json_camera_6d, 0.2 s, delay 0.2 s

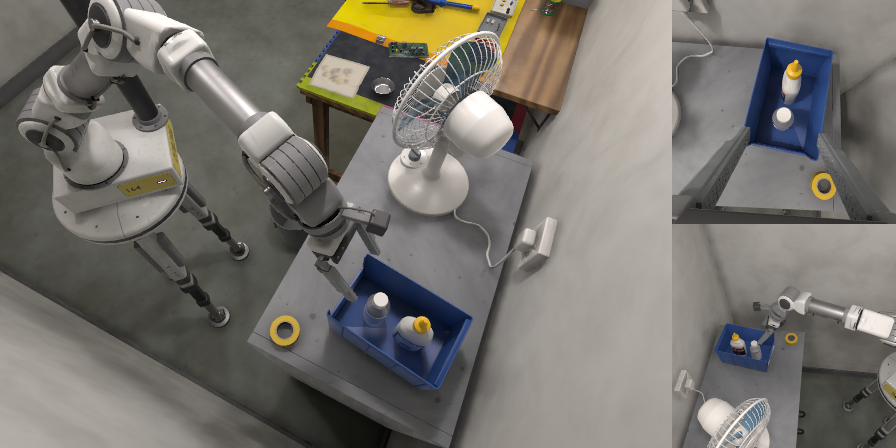R 44 79 609, 38 58 72, -46 79 -40, 80. Camera 810, 1 -45 -89
{"arm": {"position": [0.044, 0.079, 0.609], "rotation": [0.802, 0.176, -0.570, -0.459, 0.792, -0.402], "gripper": 0.080}}

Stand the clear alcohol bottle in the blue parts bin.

{"done": true}
